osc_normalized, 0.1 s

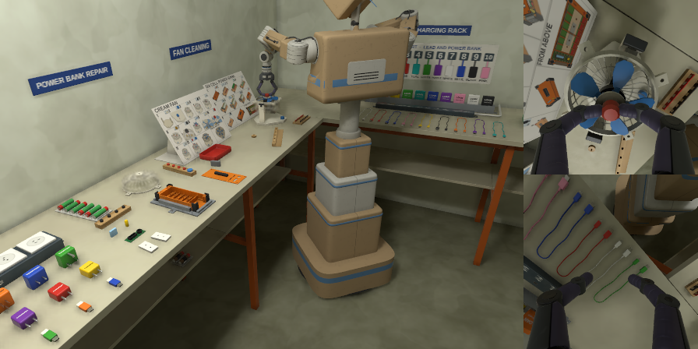R 310 -279 1047, 0 0 -100, 1 100 0, 52, tips 0 -35 146, 0 34 147. L 514 287 1003, 0 2 -100, -25 -97 -2, 18, tips 0 18 130, 0 -17 131. Base. Camera -1593 913 1587, 86 -23 -46, -28 -96 -4

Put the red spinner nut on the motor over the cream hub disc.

[0.000, -0.002, 0.000, 0.000, 0.000, 0.000, 0.17, 0.000, 0.000, 0.000, 0.000, 0.000, 0.000, -0.005, 0.000, 0.000, -0.009, 0.002, 0.000, 0.70, 0.000, 0.026, 0.006, 0.000, -0.031, 0.006, 0.000, 0.000, 0.000]
